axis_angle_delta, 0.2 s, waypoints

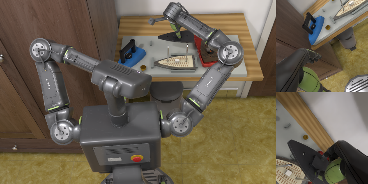R 529 -286 199, -3 -28 -96, 100 -7 -1, 11, tips 16 29 124, 15 66 125, 7 45 63, -11 43 56, -22 42 51. L 231 -7 132, -12 0 -99, -99 0 12, 96, tips 15 12 123, 21 -106 124, 4 -106 125, -13 -107 122, -28 -104 102. Base. Camera -554 -101 1074, 64 3 -77, -4 -100 -7

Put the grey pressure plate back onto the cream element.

right position: 0.0 0.0 0.2; rotation: -0.07 -0.77 0.63 0.1; gripper: 0.0; thumb: 0.4 3.7 -1.8; index: 0.8 -3.9 -2.0; middle: 0.0 0.0 0.0; ring: 0.0 0.0 0.0; little: 0.0 0.0 0.0
left position: -0.1 0.0 0.0; rotation: -0.23 -0.97 -0.13 0.1
base: 0.0 0.0 0.0
